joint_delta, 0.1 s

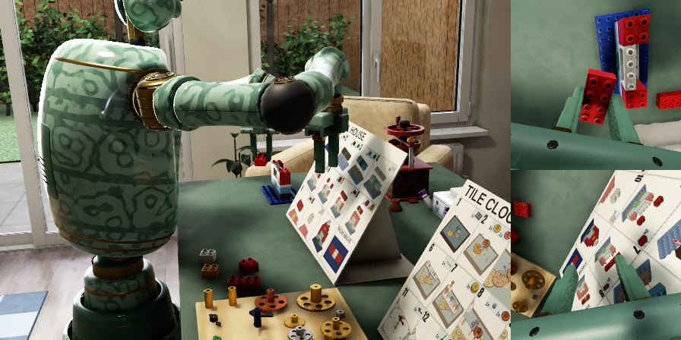R joints 109 70 -90 121 -123 118 72, 421 -319 210, -2 0 -100, 86 50 -1, 48. L joints 81 28 -72 109 123 -131 -1, 455 99 129, -1 1 -100, 81 -58 -2, 30. Torso joints 255. Base. Camera -221 -1398 560, 38 88 -27, 91 -41 -4

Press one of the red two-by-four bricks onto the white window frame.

L506511511440480516508470 B500500500
